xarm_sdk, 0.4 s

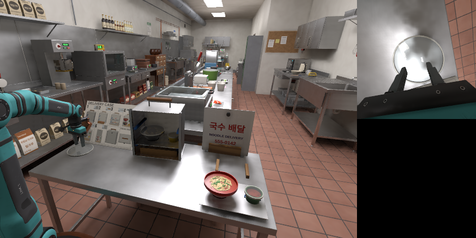R 587 67 50, -1 0 -100, 35 94 0, 50. Base. Camera -412 -630 634, 93 5 -36, 6 -100 1
arm.set_servo_cartesian([587.4, 67.1, 50.2, 180.0, -0.4, 159.4])
arm.set_gripper_position(390)
base.move(0.0, 0.0, 0.0)

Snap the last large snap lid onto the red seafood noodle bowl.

arm.set_servo_cartesian([590.2, 70.9, 38.9, 180.0, 0.0, 151.4])
